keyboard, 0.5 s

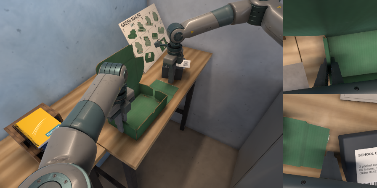R 140 556 710, 0 100 0, 54 0 84, 0. L -95 546 403, -1 100 1, 59 0 81, 9. Base. Camera 574, -2 67 74, 100 3 0

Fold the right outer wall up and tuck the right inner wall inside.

R> a7 r7 s11 i2 j3 L> x3
